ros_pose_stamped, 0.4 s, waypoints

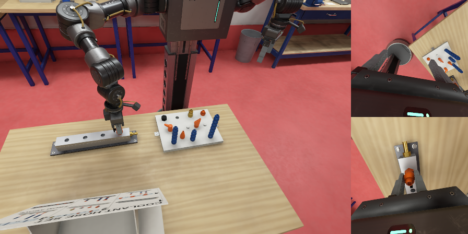R 499 -474 77, 0 0 -100, 100 3 0, 25. L 430 197 337, 0 0 -100, 60 -80 0, 110. Base. Camera 1070 -437 729, -65 25 -72, 28 96 8
right_pose: {position: {x: 0.4989, y: -0.4736, z: 0.0767}, orientation: {x: -0.697, y: -0.717, z: 0.001, w: 0.001}}
right_gripper: {position: 0.0254}
left_pose: {position: {x: 0.4297, y: 0.1972, z: 0.3371}, orientation: {x: 0.949, y: 0.315, z: 0.001, w: 0.000}}
left_gripper: {position: 0.1100}
base: {forward: 0.0000, left: 0.0000, turn_left: 0.000}

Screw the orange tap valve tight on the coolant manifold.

right_pose: {position: {x: 0.4991, y: -0.4738, z: 0.0764}, orientation: {x: -0.934, y: -0.357, z: 0.000, w: 0.001}}
right_gripper: {position: 0.0001}
left_pose: {position: {x: 0.4299, y: 0.1971, z: 0.3374}, orientation: {x: 0.949, y: 0.315, z: 0.001, w: 0.000}}
base: {forward: 0.0001, left: 0.0000, turn_left: 0.000}
